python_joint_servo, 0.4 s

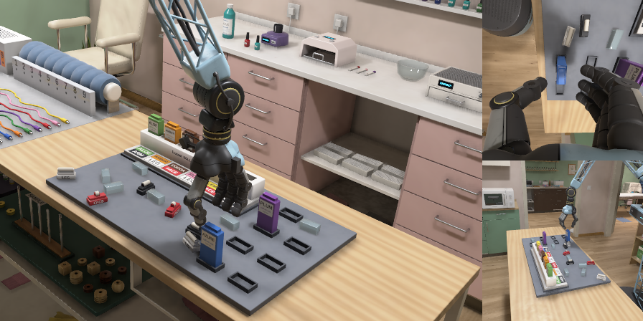R joints 24 41 15 113 -18 27 -19, 660 -121 1009, 3 1 -100, 92 38 4, 59, tips 0 -42 175, 30 40 178, 0 40 178, -30 40 177. Torso joints 679. Camera 171 -1129 1692, 43 79 -44, 89 -44 8
arm.servo_j([0.411, 0.711, 0.254, 1.968, -0.322, 0.469, -0.326])
arm.gripper.move(0.059)
arm.move_thumb(0.000, -0.042, 0.175)
arm.move_index(0.030, 0.040, 0.178)
arm.move_middle(0.000, 0.040, 0.178)
arm.move_ring(-0.030, 0.040, 0.177)
torso.move(0.679)

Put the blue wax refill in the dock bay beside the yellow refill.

arm.servo_j([0.405, 0.715, 0.248, 1.969, -0.325, 0.464, -0.321])
arm.move_middle(0.000, 0.041, 0.178)
